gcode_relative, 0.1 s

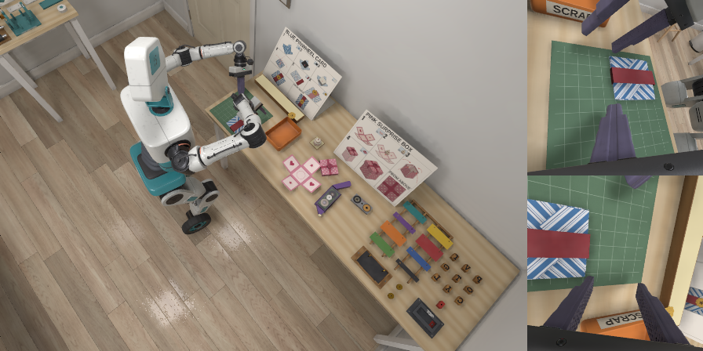R 518 -54 58, 42 4 -91, 90 13 42, 66. L 494 95 70, -30 -58 -76, -87 -16 47, 0. Base. Camera -11 -877 1634, 22 30 -93, 86 -50 4

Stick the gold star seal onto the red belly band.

T1 G91 G1 X13.3 Y-5.4 Z0.2 A0.8 B-3.9 C0.1 S26.4
T2 G91 G1 X0.0 Y0.0 Z0.0 A0.0 B0.0 C0.0 S0.1
